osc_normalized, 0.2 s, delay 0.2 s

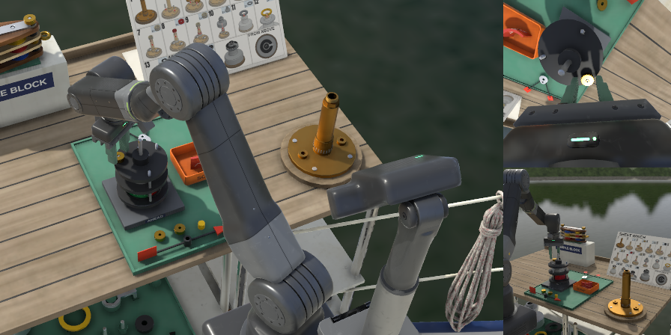R 595 132 173, 0 0 -100, -54 84 0, 33. Base. Camera -602 515 1580, 56 -34 -76, -46 -89 6

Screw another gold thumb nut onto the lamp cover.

[-0.199, -0.049, 0.186, 0.000, 0.000, 0.549, 0.39, 0.000, 0.000, 0.000]
